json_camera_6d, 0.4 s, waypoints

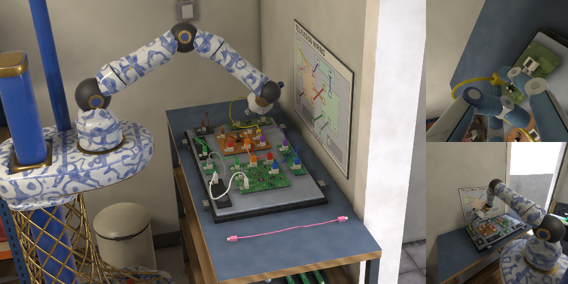R 152 -127 2161, -12 13 98, 17 98 -11, 21, tips 0 28 103, 13 4 150, -13 5 150. Base. Camera 1053, -6 -87 -49
{"arm": {"position": [0.152, -0.127, 2.161], "rotation": [0.978, -0.154, 0.143, 0.170, 0.979, -0.108], "gripper": 0.021, "thumb": [0.000, 0.028, 0.103], "index": [0.013, 0.004, 0.150], "middle": [-0.013, 0.005, 0.150]}, "base": [0.000, 0.000, 0.000]}

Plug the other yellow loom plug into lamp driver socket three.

{"arm": {"position": [0.184, -0.121, 2.164], "rotation": [0.986, -0.095, 0.135, 0.110, 0.988, -0.108], "gripper": 0.006, "thumb": [0.000, 0.029, 0.102], "index": [0.001, 0.003, 0.146], "middle": [-0.002, 0.003, 0.146]}, "base": [0.000, 0.000, 0.000]}
